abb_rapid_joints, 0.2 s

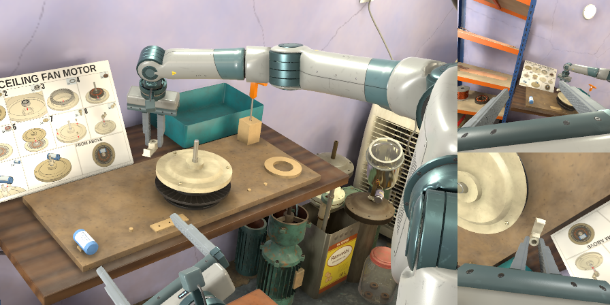R joints 75 35 -80 49 -115 83 -86, 778 -477 103, 5 -26 -97, 98 20 0, 23. L joints -6 20 16 144 -114 58 4, 502 202 307, 77 -63 -8, -55 -72 43, 128. Torso joints 759. Base. Camera 190 914 920, 23 -85 -48, -95 -31 10
T_ROB_R: MoveAbsJ [75.0,34.9,-80.3,48.9,-115.2,83.2,-86.1], vmax, fine, tool0;
T_ROB_R: g_MoveTo 22.6;
T_ROB_L: MoveAbsJ [-6.3,20.2,15.9,144.2,-113.7,58.3,4.0], vmax, fine, tool0;
T_ROB_L: g_MoveTo 128.0;
Set_torso [758.8];
Set_base [0.0,0.0,0.0];

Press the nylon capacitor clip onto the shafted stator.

T_ROB_R: MoveAbsJ [76.6,34.9,-78.6,50.5,-114.0,92.4,-63.9], vmax, fine, tool0;
T_ROB_R: g_MoveTo 11.2;
